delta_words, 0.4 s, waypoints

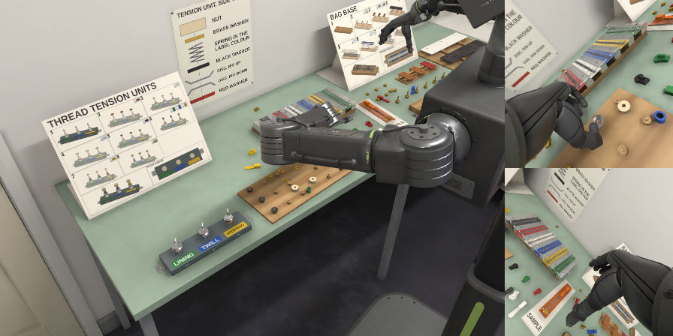R 420 642 1304, 0 100 0, -72 0 69, 81, tips 13 -10 103, 18 89 104, 3 90 105, -11 90 102, -24 88 86. L 166 887 1135, 12 99 5, 41 0 -91, 19, tips 14 -18 91, 14 -62 91, 6 -37 62, -8 -33 56, -18 -33 50. Base. Camera 933, -3 65 76, 100 4 0

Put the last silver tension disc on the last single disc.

R right 0 L left 1 down 30 close 1t499500500m500500500r500500500l500500500 B500500500
